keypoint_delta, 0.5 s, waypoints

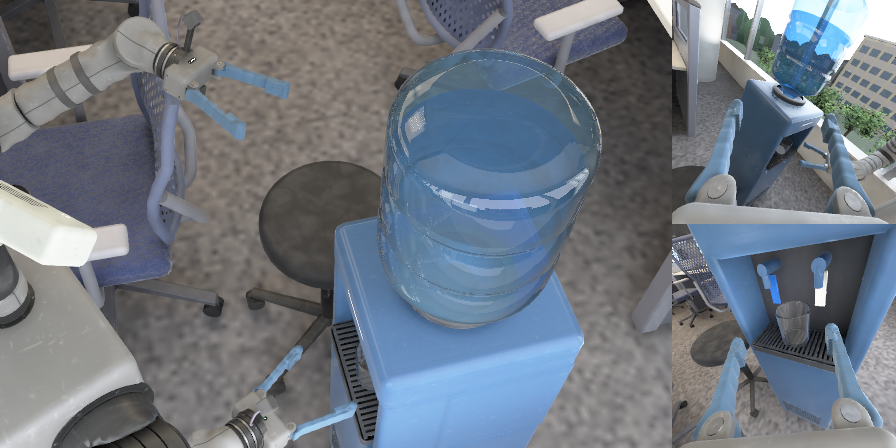R 1 1450 639, 72 25 65, 67 0 -74, 124. L -103 1137 981, 86 7 -50, -47 -25 -85, 124. Camera 2227, 1 83 55, 100 -2 0

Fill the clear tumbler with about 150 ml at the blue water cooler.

R501524544563518468498519424 L500500500
